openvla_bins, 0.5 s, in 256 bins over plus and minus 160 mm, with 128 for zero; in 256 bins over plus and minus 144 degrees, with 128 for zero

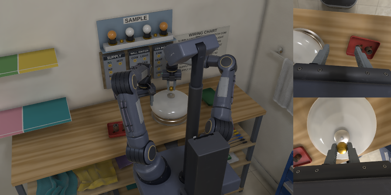R 150 -57 1751, 3 81 58, 100 -1 -4, 25. L -7 41 1590, 3 81 58, -94 21 -25, 62. Base. Camera 2042, -3 -81 -58

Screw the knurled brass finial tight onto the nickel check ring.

128 136 138 128 107 113 1 128 128 128 128 128 128 143 128 128 128
